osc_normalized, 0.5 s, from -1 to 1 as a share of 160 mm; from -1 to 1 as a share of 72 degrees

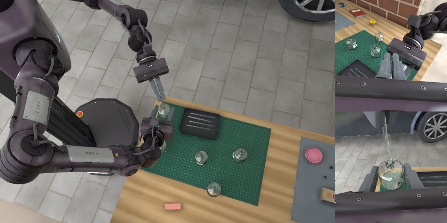R 362 -397 113, 59 72 -37, 77 -64 0, 49. L 362 -394 210, -12 -92 -37, -99 13 0, 4. Camera 258 -793 971, 12 41 -91, 89 -45 -9

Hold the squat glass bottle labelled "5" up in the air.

[0.000, 0.000, 0.000, 0.000, 0.000, 0.000, 0.29, 0.001, 0.000, -0.192, 0.000, 0.000, 0.000, 1.00]
